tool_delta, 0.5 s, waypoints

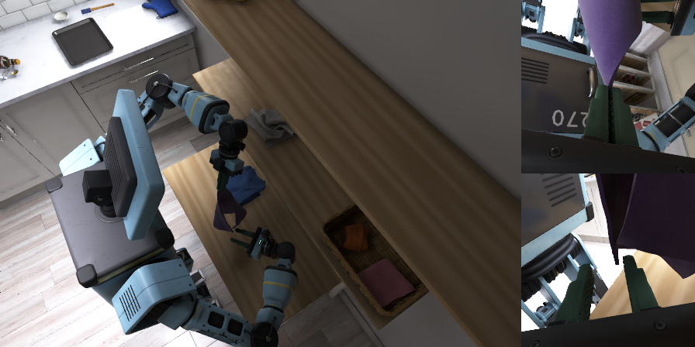R -110 1246 444, -90 17 40, 40 -1 92, 31. L -147 1017 536, -24 81 -53, 74 -19 -64, 2. Base. Camera 2236, -1 87 50, 100 1 0

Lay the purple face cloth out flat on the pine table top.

R500506501500500500500 L500500500500500500498 B500500500
